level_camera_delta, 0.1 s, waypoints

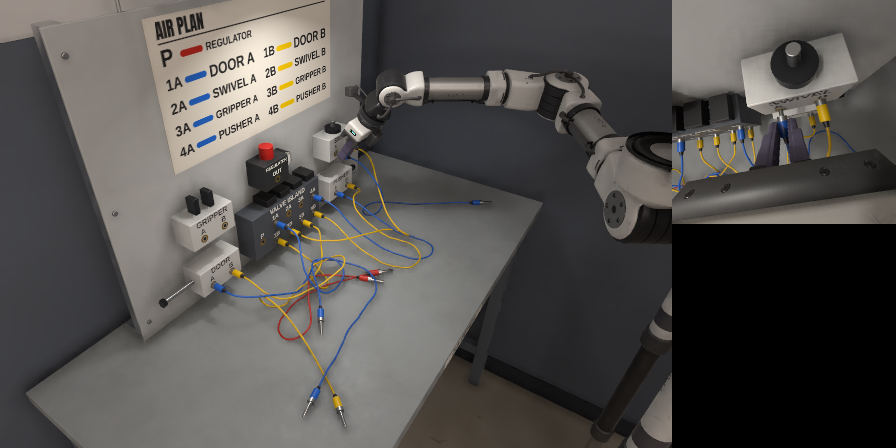R 26 546 1094, -44 85 29, 57 1 82, 13. Base. Camera 1576, 0 57 82, 100 0 0

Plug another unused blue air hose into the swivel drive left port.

R487500510501502501487 B500500500
